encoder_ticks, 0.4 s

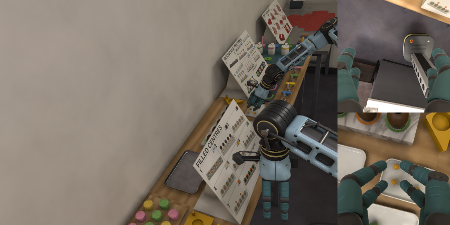R joints 71 90 -103 110 -123 34 -51, 458 -442 912, 50 -2 -86, -4 -100 0, 19, tips 19 -18 131, 19 17 131, -19 18 131, -19 -18 131. L joints 152 75 -128 106 110 -108 119, 394 380 1225, 0 0 -100, 0 -100 0, 112, tips 19 66 131, 19 -66 131, -19 -66 131, -19 66 131. Torso joints 785. Base. Camera 427 865 1823, 30 -77 -56, -95 -23 -19
2859,3077,876,3294,647,2436,1473,19,19,-18,131,19,17,131,-19,18,131,-19,-18,131,3777,2906,589,3257,3296,824,3402,112,19,66,131,19,-66,131,-19,-66,131,-19,66,131,785,0,0,2048

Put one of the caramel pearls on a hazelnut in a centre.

2845,3059,865,3275,624,2415,1495,20,19,-18,131,19,19,131,-19,18,131,-19,-19,131,3777,2905,589,3257,3296,824,3402,112,19,66,131,19,-66,131,-19,-66,131,-19,66,131,785,0,0,2048
